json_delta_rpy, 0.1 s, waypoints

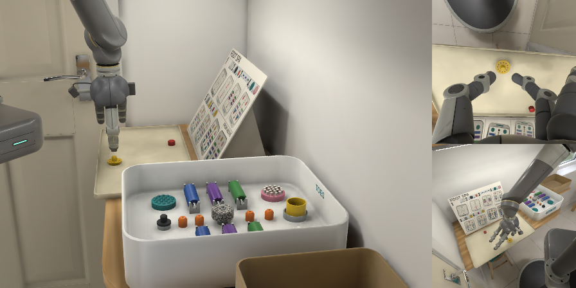R 132 393 75, -3 3 -100, -73 68 4, 31, tips 0 -28 175, 30 125 157, 0 26 178, -30 124 157. Base. Camera 1129 -534 539, -55 77 -34, 81 58 0

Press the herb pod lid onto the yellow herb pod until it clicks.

{"arm": {"position": {"x": 0.0, "y": 0.0, "z": -28.0}, "grip": 0.13, "thumb": {"thumb_x": 0.0, "thumb_y": 6.2, "thumb_z": 0.0}, "index": {"index_x": 0.0, "index_y": -1.6, "index_z": 0.9}, "middle": {"middle_x": 0.0, "middle_y": -6.3, "middle_z": 0.0}, "ring": {"ring_x": 0.0, "ring_y": -0.7, "ring_z": 0.4}}, "base": {"forward": -0.1, "left": 0.0, "turn_left": 0.0}}
